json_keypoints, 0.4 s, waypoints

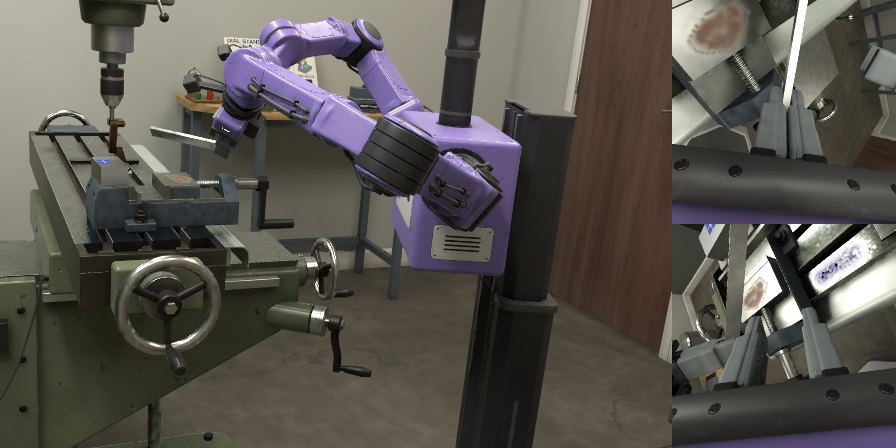R 490 -31 1112, 51 47 -72, 4 -85 -53, 34. L 476 82 1086, 24 -66 -71, -36 -75 56, 6. Base. Camera 374 1550 1364, -7 -96 -27, -100 5 8
{"right": {"points": [429.7, -87.6, 1198.8, 489.3, -7.6, 1126.8, 491.6, -53.7, 1098.0]}, "left": {"points": [447.1, 161.2, 1171.4, 471.7, 72.8, 1093.0, 480.9, 92.0, 1078.5]}, "base": [0.0, 0.0, 0.000]}

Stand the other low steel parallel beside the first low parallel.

{"right": {"points": [323.7, -63.5, 1173.2, 373.1, -7.9, 1075.2, 388.8, -59.6, 1068.9]}, "left": {"points": [496.8, 190.7, 1176.5, 508.4, 118.5, 1080.8, 522.6, 131.3, 1075.0]}}
